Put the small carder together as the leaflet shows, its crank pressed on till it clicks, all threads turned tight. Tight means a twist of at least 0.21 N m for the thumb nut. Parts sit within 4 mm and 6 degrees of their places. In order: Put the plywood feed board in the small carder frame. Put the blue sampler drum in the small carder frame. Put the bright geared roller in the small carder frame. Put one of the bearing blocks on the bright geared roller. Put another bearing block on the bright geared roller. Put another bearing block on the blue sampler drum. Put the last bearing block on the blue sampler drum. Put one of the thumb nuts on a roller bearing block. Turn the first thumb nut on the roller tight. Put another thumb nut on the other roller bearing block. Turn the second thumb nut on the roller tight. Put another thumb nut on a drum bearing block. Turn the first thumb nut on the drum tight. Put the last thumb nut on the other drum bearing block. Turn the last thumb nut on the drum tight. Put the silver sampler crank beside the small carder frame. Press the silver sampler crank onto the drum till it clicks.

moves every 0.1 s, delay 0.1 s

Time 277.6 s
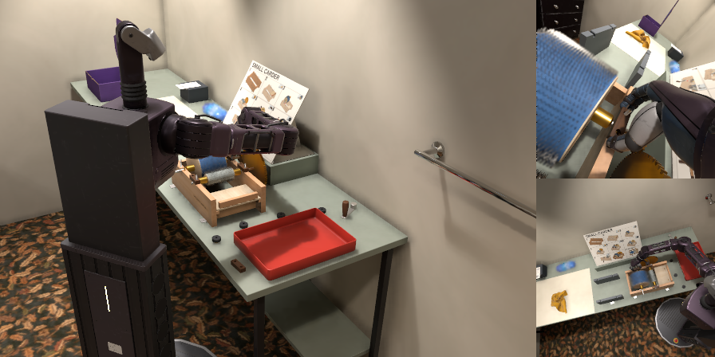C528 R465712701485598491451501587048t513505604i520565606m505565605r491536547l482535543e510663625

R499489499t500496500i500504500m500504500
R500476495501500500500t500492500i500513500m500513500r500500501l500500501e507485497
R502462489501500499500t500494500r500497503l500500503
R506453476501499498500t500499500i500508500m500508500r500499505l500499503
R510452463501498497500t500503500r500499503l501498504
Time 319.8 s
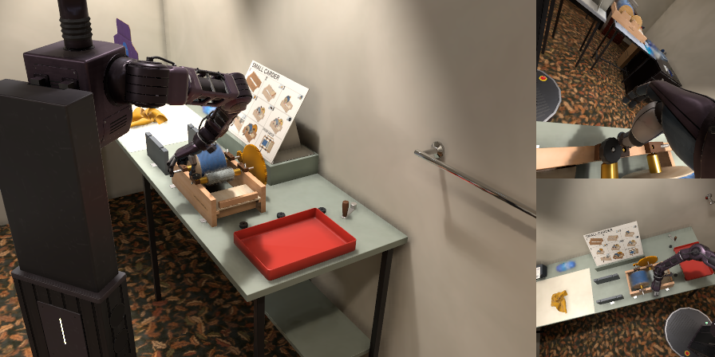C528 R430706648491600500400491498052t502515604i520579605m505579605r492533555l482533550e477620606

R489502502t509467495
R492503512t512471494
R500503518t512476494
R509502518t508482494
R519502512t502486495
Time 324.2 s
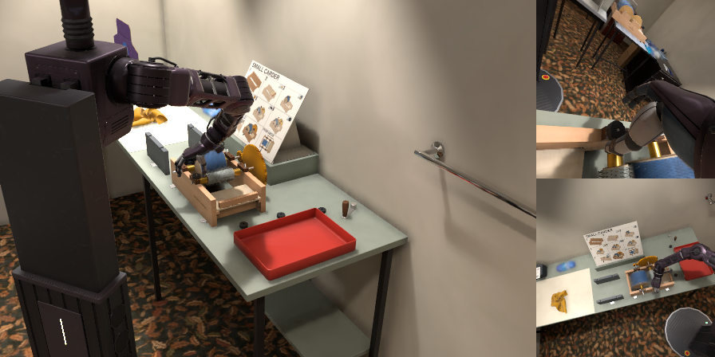C528 R438707651491600500400491499066t512500604i520579605m505578605r492533555l482533550e477623606

R499500500
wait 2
R499498499500499498500
R501497499500498497500
R504497500500496495500
R507499500500495494500
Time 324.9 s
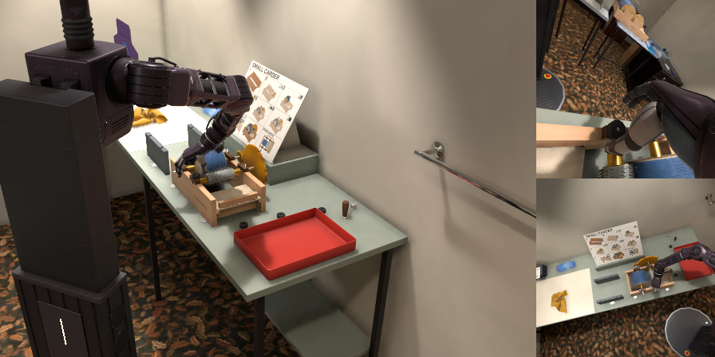C528 R438706651493600500400493497066t512500604i520579605m505578605r492533555l482533550e476621606

R507502500501495494500
R505505499501496496500
hold
R500502499
hold
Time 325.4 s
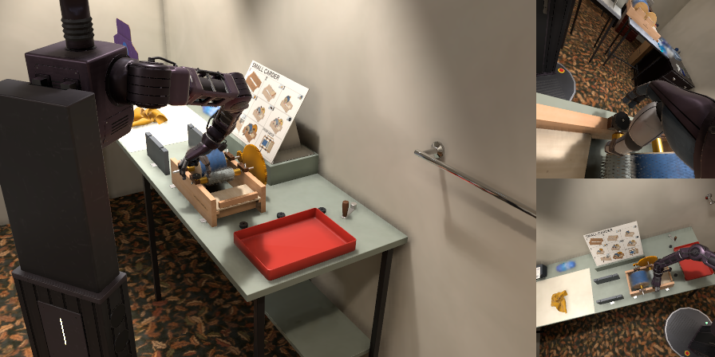C528 R442708651500600501400500490066t512500604i520579605m505578605r492533555l482533550e475621607

hold
Rt500503500i500498500m500497500
Rt500506500i500496500m500495500
Ri500496500m500495500
Rt500506500i500495500m500495500
Rt500505500i500496500m500495500
Rt500505500i500495500m500495500
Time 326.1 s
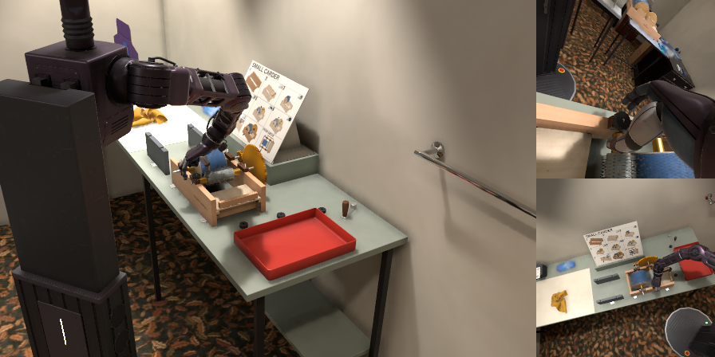C528 R441708651500600501400500490054t512507604i520573605m505572605r492533555l482533550e475621607

Rt500505500i500495500m500495500
Rt500505500i500495500m500495500
Rt500504500i500495500m500495500
Rt500504500i500495500m500495500
Rt500504500i500495500m500495500
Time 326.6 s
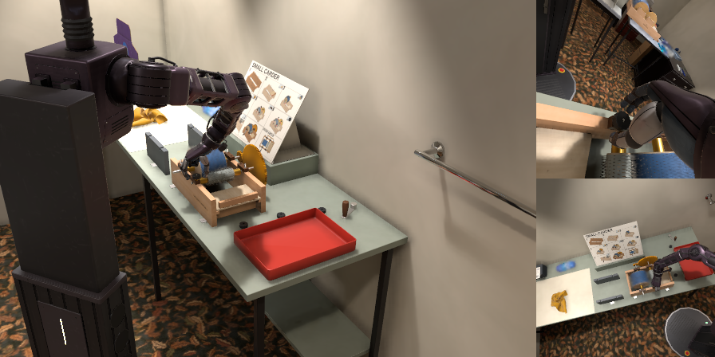C528 R441708651500600501400500490040t512513604i520566605m505565605r492533555l482533550e475621607

Rt500504500i500495500m500495500
Rt500504500i500494500m500495500
Rt500504500i500495500m500495500
Rt500504500i500494500m500495500
Rt500504500i500494500m500495500
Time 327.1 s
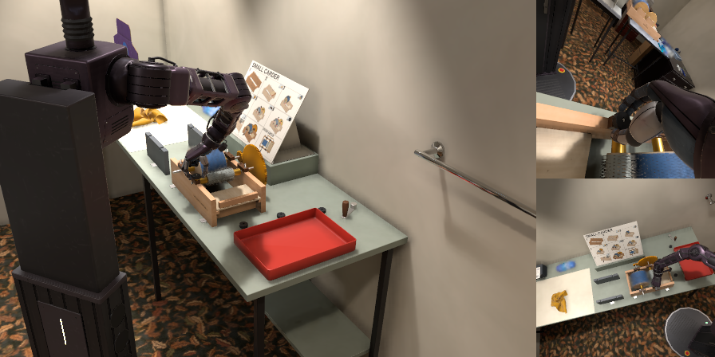C528 R441708651500600501400500490026t512519604i520558605m505557605r492533555l482533550e475621607

Rt500504500i500494500m501500500
Rt500501500i500499500m500499500
Rt501505499i499498499m500497499r500500499l500500499
Rt501507498i499497498m499496498r500500497l500500498
R499500500500501500500m500496499
R498500500500515500500i499495499m500495499l501500498
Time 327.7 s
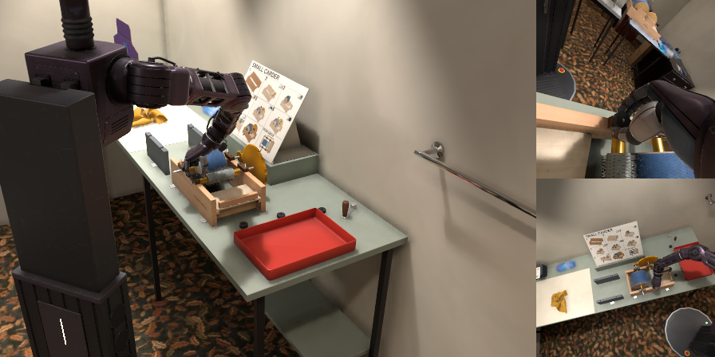C528 R441708651500600500400500491022t513521604i520555605m505556605r492533553l482533549e475621607

R498499500500536500500r500500498l501500498
R499499499500551500500t500507499r500500498
R499499499500556500500t500508499l500500498
R498499500500556500500t501509499r500501498
R498499500500556501500t502509498i499495499m500495498l500501498
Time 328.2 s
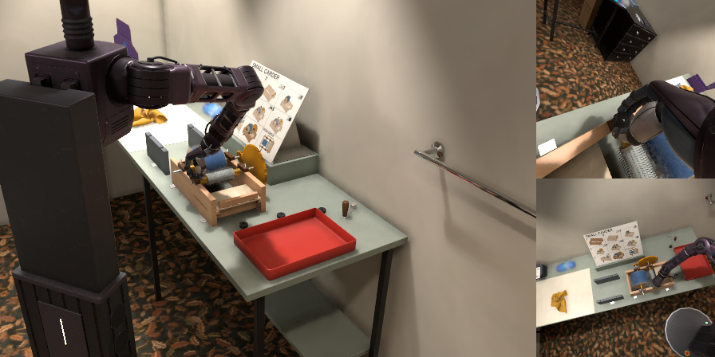C528 R441708651500600500423500564022t511520604i520554605m505555606r492533551l482533546e483612604

R498499500500556501500t502510498r500501498e494490508
R499499500500556500500r500501498e499508499
R499500499500556499500i500496499l500501499e504529488
R499500499499555499500t503511498r500501498l500501499e503541483
R499500498499541499500
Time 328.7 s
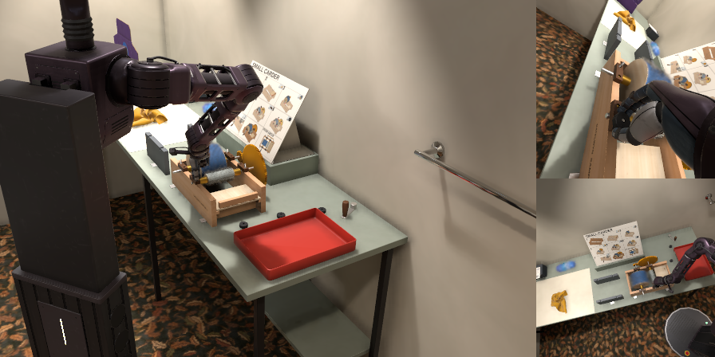C528 R441708651499600500508500600022t511521604i520554606m506555605r492535548l482534544e483619602

R499500498499520499500
Rt503509498i498494498m499493498r499501499l500501499
hold
hold
Rt502506499i499496499m500496498
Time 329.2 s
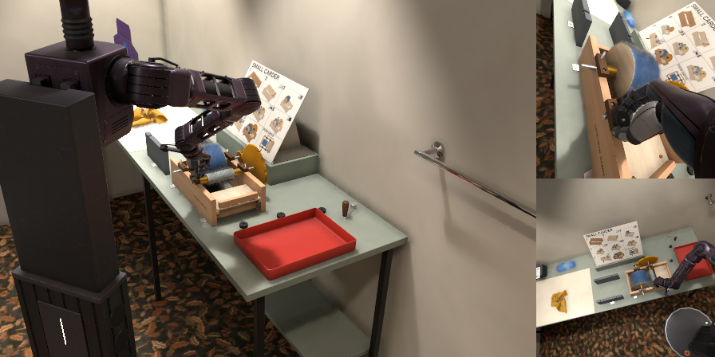C528 R441708651500600500525500597021t512522605i520555606m505556606r491536547l482536543e482622601

Rt500501500i500499500m500499500
Rt500498500i500501500m500502500
Rt500496500i500503500m500504500
Rt500493500i500508500m500507500r500499501l500499501
Ri500510499m500507499r500500503l500499503
Ri500507500r500499503l501498505
Rt501499500i500502500m500501500r500499506l500499502
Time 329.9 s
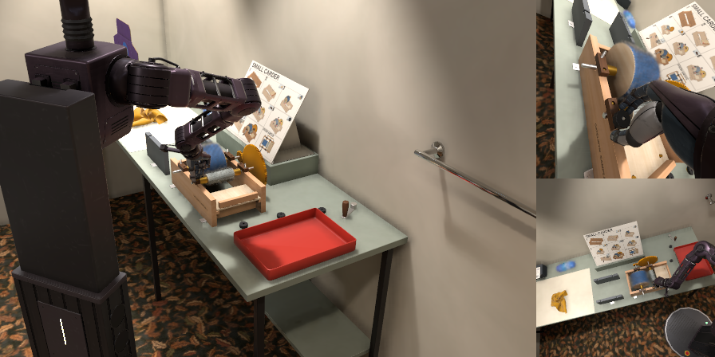C528 R442708651500600499525501597038t512515605i520565605m505564605r491535549l482534545e482622601

Rl501498503
Rm500499500r500499504l501499502
R498499500501494500500
R498500500500475500500r500500502l500500502e512497490
R498501500500456500500
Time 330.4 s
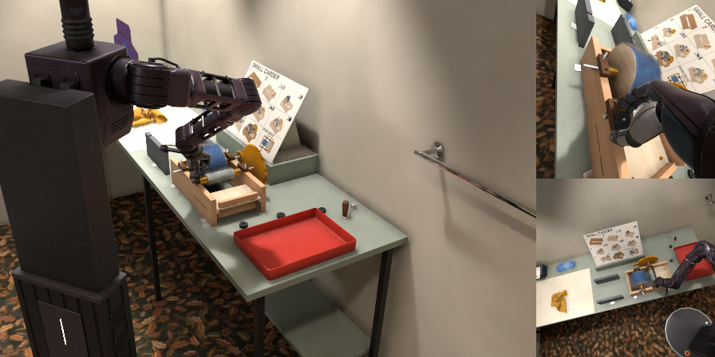C528 R441708651500600500512500599037t513514605i520565606m505564605r491534555l482533549e484622600

R499500499500446500500
R499499499501444500500
R498499499500444501500i500499500
R498499500500443500500
R499499500500443500500e480490519
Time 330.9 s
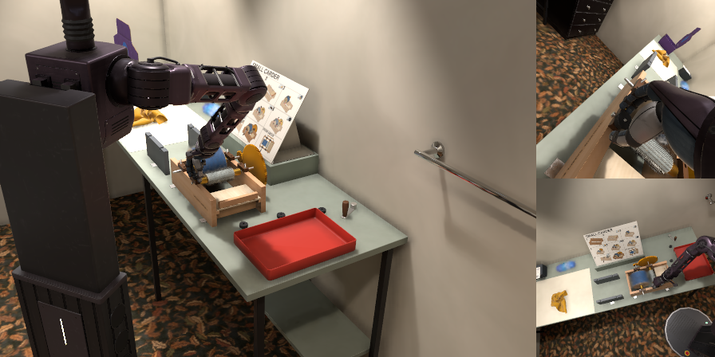C528 R441709651500600501427500568037t513514605i520564606m505564605r491534556l482533550e483612604

R499498500500444500500e482507513
R500500498499444499500e482522508
R501500498499450499500e481526505
R501500498499470499500
R499500499499489500500
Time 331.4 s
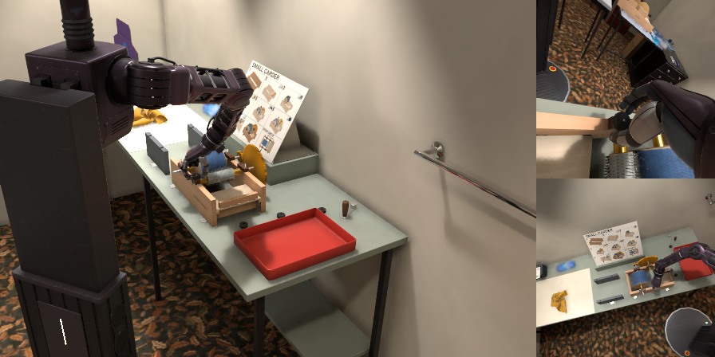C528 R442708651500600500400500492037t513514605i520564606m505564605r491534556l482533550e475619608

hold
R498499499500500500500
hold
hold
Rt500503500i500496500m500498500
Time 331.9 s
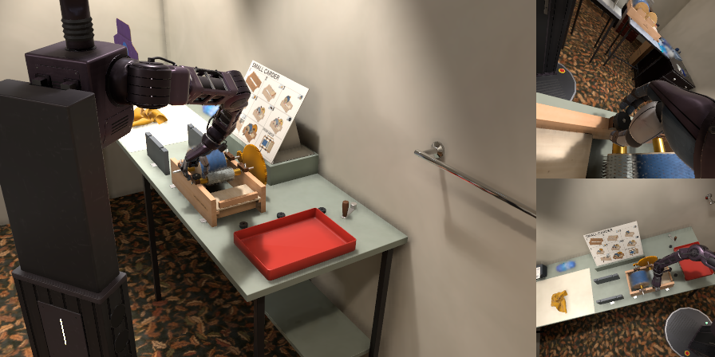C528 R441708651500600500400500490037t513515605i520564606m505564605r491534556l482533550e474620608

Rt500505500i500494500m500495500
Rt500505500i500494500
Rt500505500i500493500m500495500
Rt500505500i500493500m500495500
Rt500500499i500493500m500495500
Ri499498499m500495500
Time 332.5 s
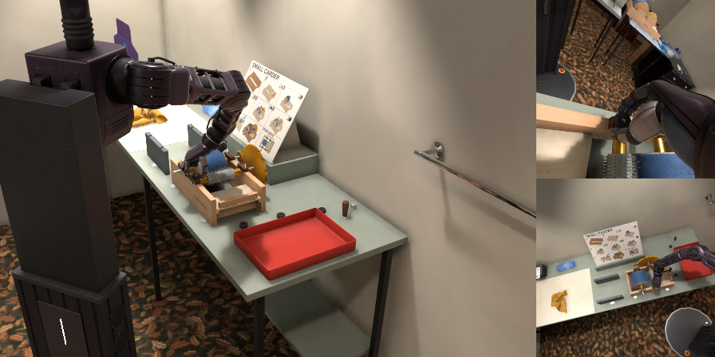C528 R441708651500600500400500491024t513520605i521555606m505557605r491534556l482533550e474620608

Rt500505499i499496499m500499500
Rt502520495i498491497m500494497r500500498l500500499
R500500500t503532488i498484494m499488494l501500498
R499500500500501500500t504536484i497481492m499484492r500500497
R498500500500516500500t503534485l501501498e513499491
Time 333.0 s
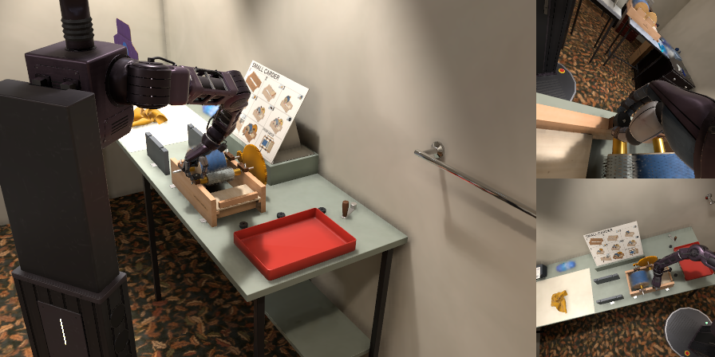C528 R442708650500600500400500491019t513522604i521553606m505555605r491534554l482533549e474620608

R498500500500537499500r500500498l501500498
R498499500500552500500i496483493r500500498
R498499501500557500500r500500498l500500498
R498499502501558501500
R498499503501558500500t509534485m500483492r500500498l500500498
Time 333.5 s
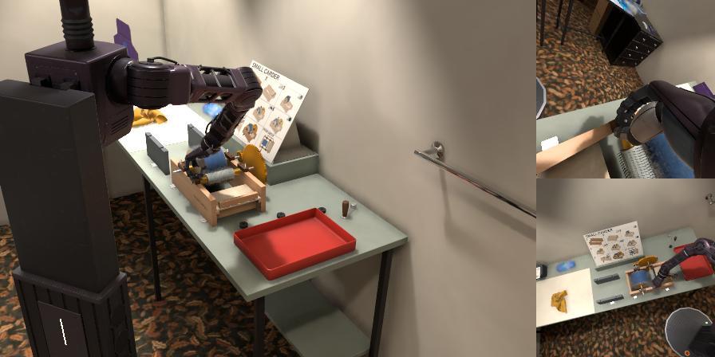C528 R441708650500600499418500557018t508522604i520551605m505556605r492534551l482533546e483613604

R499499503501558500500e498496503
R500499503500557499500t514534484i497486494r500501498l500501498e503516493
R502499501500542499500t517535484m497482491r500501498
R503499500500521499500t520534484i498488495m496481491
R502499500500506499500t522533484m497479490l500501499
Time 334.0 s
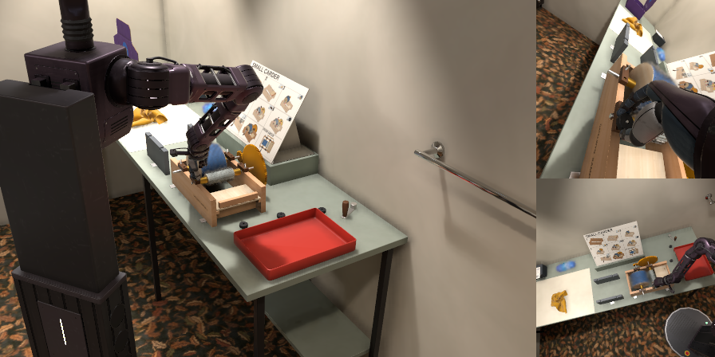C528 R440708651499600500488500599016t501524602i520549605m507557605r492535548l482534543e483616603

R502499500
Rt523533484i496486494r500501499
Rt514523493i497490496m494484494
Rt503506499i498497499m497495499r500500501
Rt498499500i500501500m499501500r500499501
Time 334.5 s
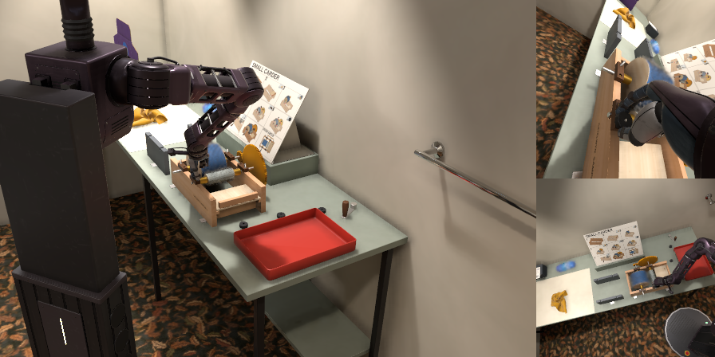C528 R441708651499600500491500600017t504524603i522550605m509557605r492536547l482535543e483616603

Rt499497500i500503500m500503500
Rt502493500i500508500m500506500l500499501
Rt507489500i498514499m498510499r500499503
R500500501t508492501i498515499m497508499l500499503
Rt507496501i497510500m497501500
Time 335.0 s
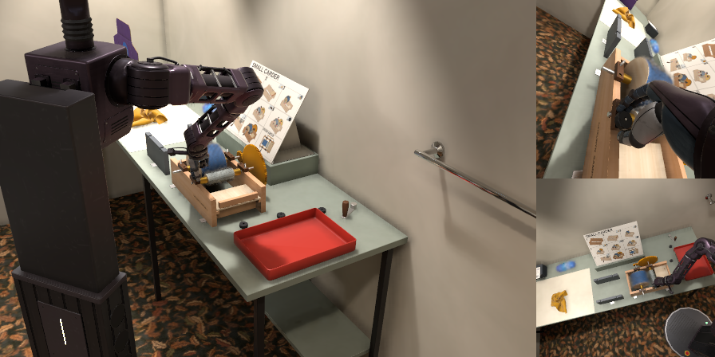C528 R441708650500600500491500600035t506516603i522561605m508566605r492534550l482534543e483616603

R498500500500493500500t505500501i499502500m498497500r500500502l501499505e504503495
R498500500500474500500i499498501e510501490
R500500499500455500500m500498500r500500502
R500499500501444500500i500498500
R499499500501442500500i500499500r500500502l500500501
